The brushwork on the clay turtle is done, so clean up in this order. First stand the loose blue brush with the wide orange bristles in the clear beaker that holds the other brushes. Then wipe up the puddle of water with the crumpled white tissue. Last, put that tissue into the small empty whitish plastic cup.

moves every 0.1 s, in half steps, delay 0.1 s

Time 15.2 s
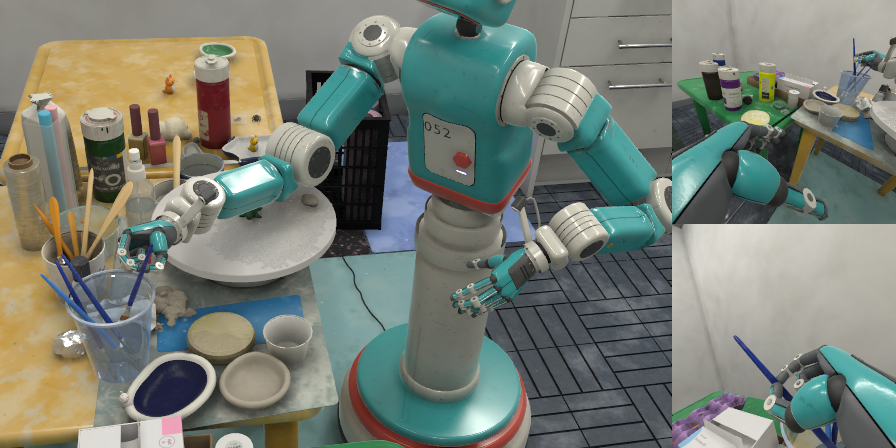C536 R448657441514520403409465479000t512524572i512534573m505530541r494529537l486527534e494661520 L550677465422553534538496593063t510508581i514431582m503430583r492430580l481431568e625672504

hold
hold
R502504504
R500514504
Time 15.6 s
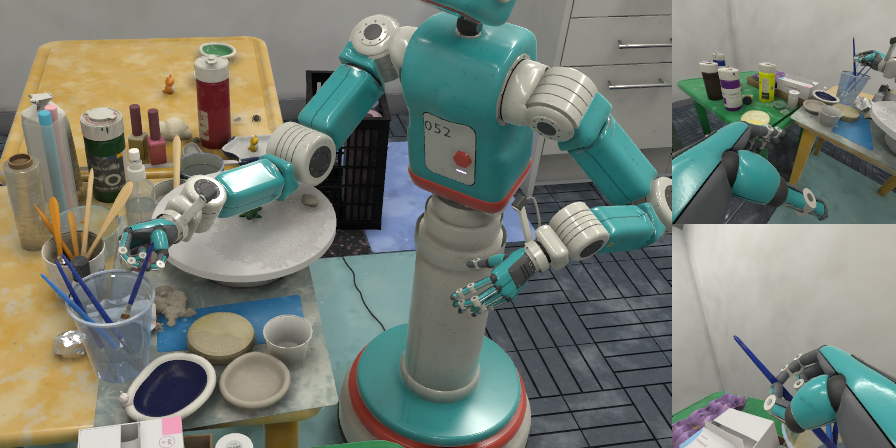C536 R449657442514520403409465479000t512524572i512534573m505530541r494529537l486527534e494661520 L550676466422553534538496593063t510508581i514431582m503430583r492430580l481431568e625672504

R500526504500502500500
R500532504
R502530504
R502518504
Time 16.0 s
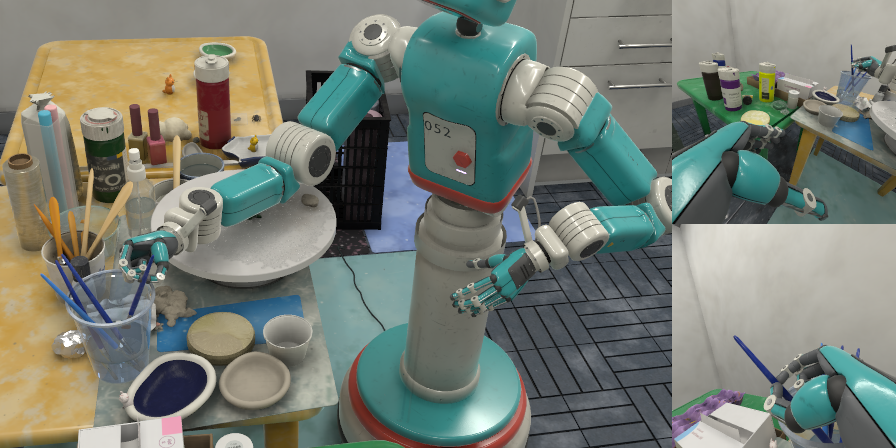C536 R448662442514520403408465480000t512524572i512534573m505530541r494529537l486527534e494661520 L550677466422553534538496593063t510508581i514431582m503430583r492430580l481431568e625672504

hold
hold
hold
hold
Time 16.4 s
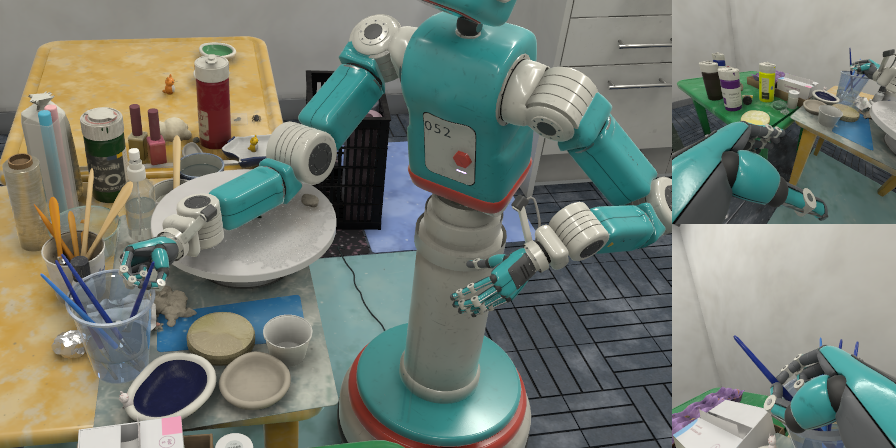C536 R448664441514520403408465480000t512524572i512534573m505530541r494529537l486527534e494660519 L550677466422553534538496593063t510508581i514431582m503430583r492430580l481431568e625672504

R502500505
hold
hold
hold
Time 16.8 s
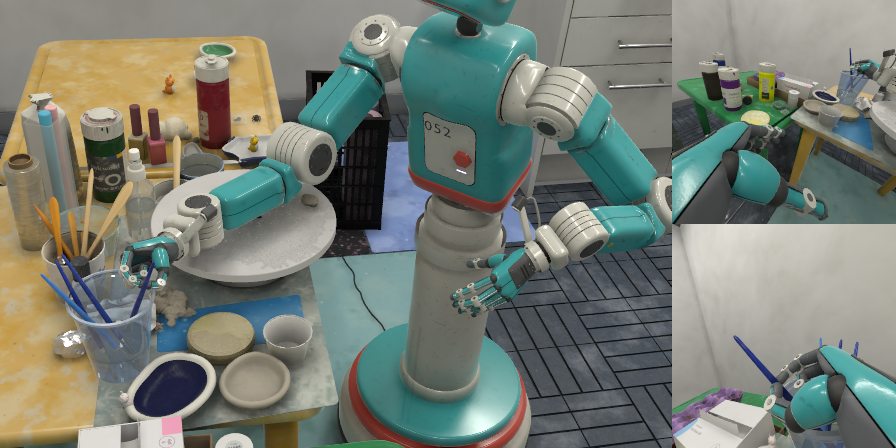C536 R448664442514520403408465480000t512524572i512534573m505530541r494529537l486527534e494661519 L550677466422553534538496593063t510508581i514431582m503430583r492430580l481431568e625672504

hold
hold
hold
Rt499506497
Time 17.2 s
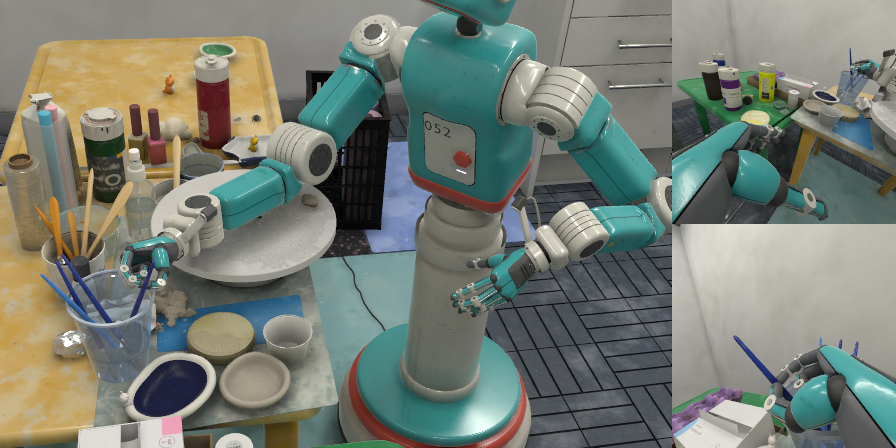C536 R448664442514520403408465480000t512524572i512534573m505530541r494529537l486527534e494661519 L550677466422553534538496593063t510508581i514431582m503430583r492430580l481431568e625672504

Rt499502501i499501503m500500501
Rt500492508i498515510m499499503r500500501
Rt498479510i497528509m499499505r500499503l500500501
Rt500470507i499531504m500500505r500498505l501499504
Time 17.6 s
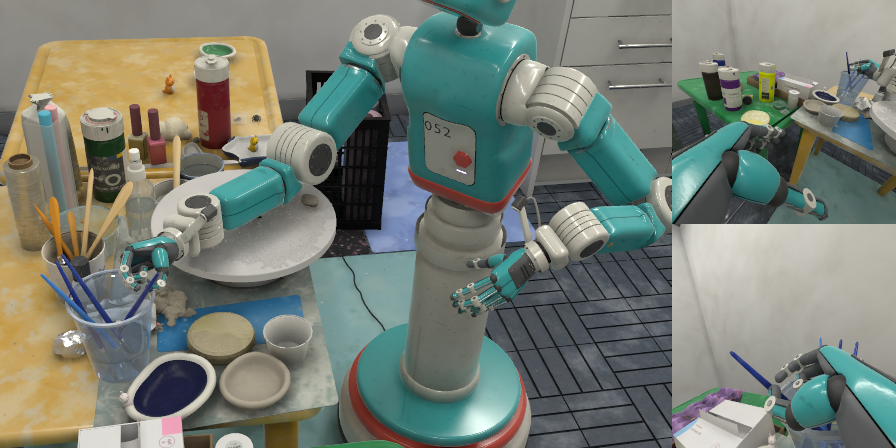C536 R448664442514520403408465480006t511520577i510543581m504529543r494529538l486527534e494661519 L550677466422553534538496593063t510508581i514431582m503430583r492430580l481431568e625672504

Rm500500504r500498505l501498503
Rt500487498m500500503l500499503
Rl500500502
Rl500500501
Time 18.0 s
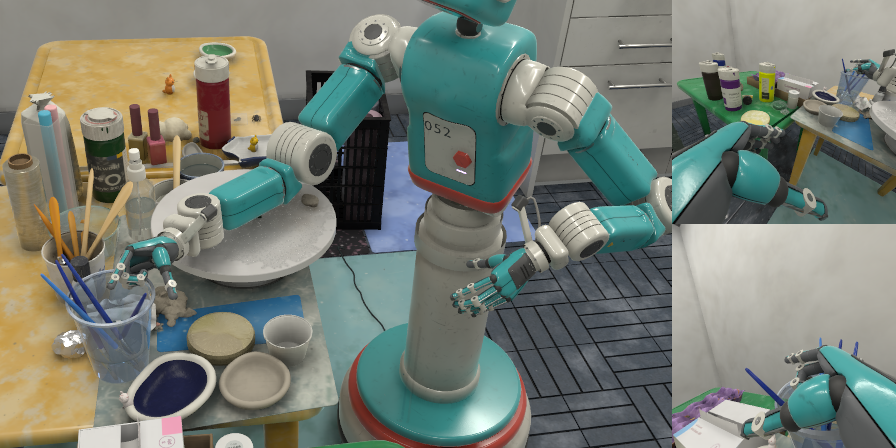C536 R448664442514520403408465480045t511494582i510569582m504529548r494526543l486526538e494661519 L550677466422553534538496593063t510508581i514431582m503430583r492430580l481431568e625672504

R500496504503500501500t500508501i500491501l500500501
R499482507506500499500
R503470507507500501500t500511501i500495501m500500499
R504464509512502501500t500504500i500498500m500499500e500502504
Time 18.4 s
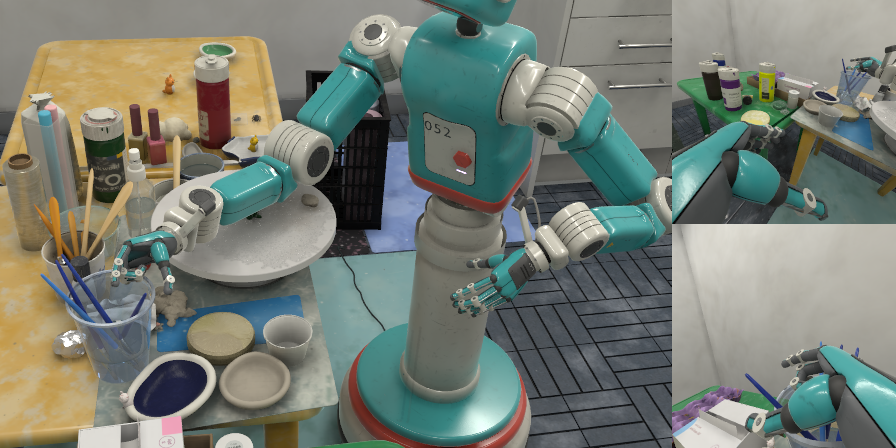C536 R448661442514524404409465479035t510500582i510561583m504529549r494526543l486526539e493661520 L550677466422553534538496593063t510508581i514431582m503430583r492430580l481431568e625672504

R496460519522506501500t500502500i500497500
R483462531535512500500t500497500i500502499m500500501
R475474542546516499500t500502500i500501500e488482497
R468484551557516501500t500509500i500494500m500500499r500500499l500500499e464472512
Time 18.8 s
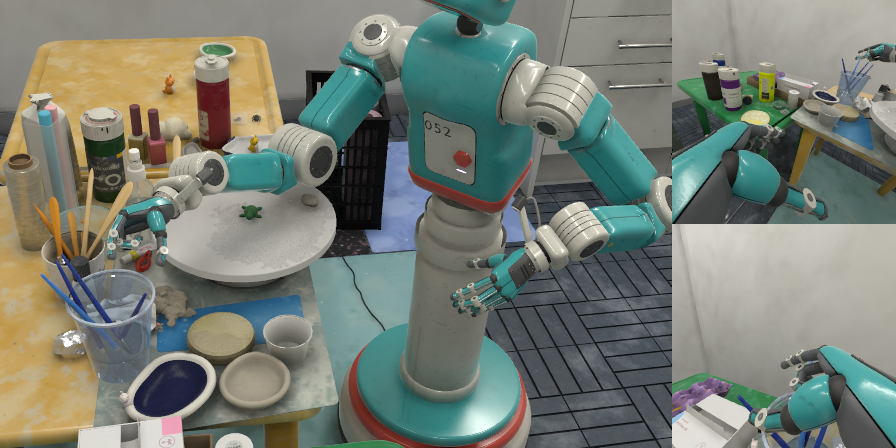C536 R446653446508542410408469477032t510502582i510560583m504528549r494526543l486526539e495662520 L551677466422553534538496593063t510508581i514431582m503430583r492430580l481431568e625672504

R466496557563518503500t500502500i500497500m500500499r499500500l501500500e452462519 L499502503
R468512556564518502500t500507500i500491500m500500499r500500499l500500499e457458517
R473534553562518501500t500495500i500503500m500500501r500500501l500500501 L501502502
R483560549559516500500
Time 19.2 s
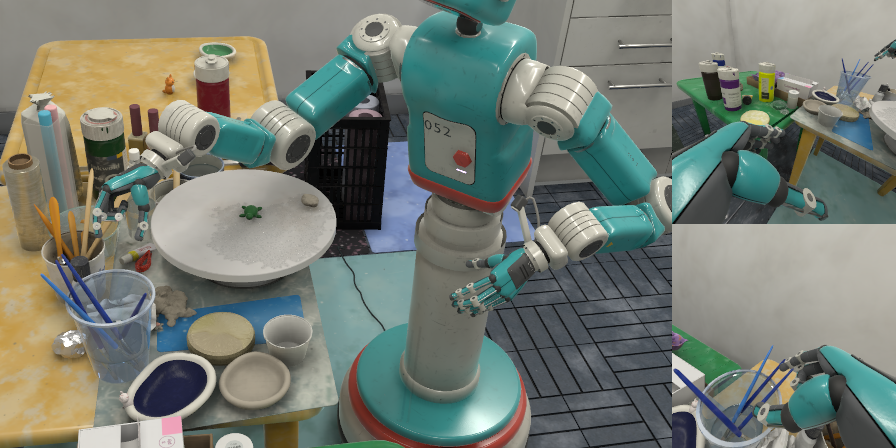C536 R439655458497578438405479477022t510509582i510554583m504529548r493526543l486526539e486656524 L550677466422553534538496593063t510508581i514431582m503430583r492430580l481431568e625672504

R489576540550512500500
R495582528538508501500
R497580517522506501500
R498574505511502500500
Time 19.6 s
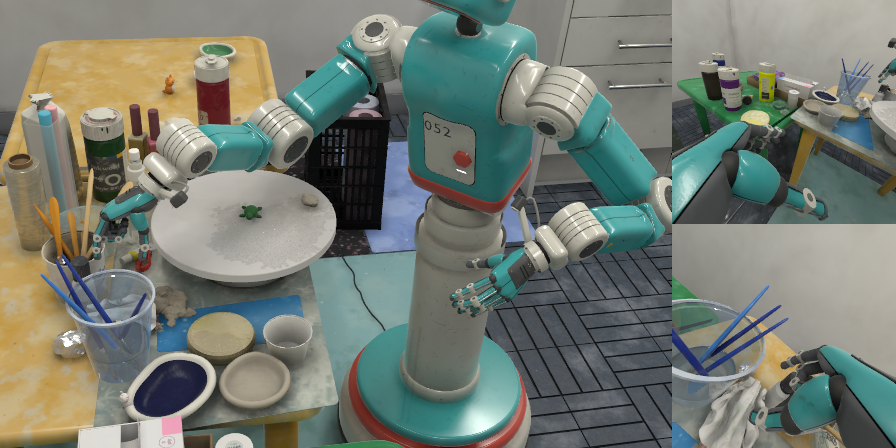C536 R436671466493594467403486480031t510503582i510559583m504528549r494526544l486526540e485656525 L550677466422553534538496593063t510508581i514431582m503430583r492430580l481431568e625672504

R500564500503500501500
R502554499
R500536500500500500500
R501516502
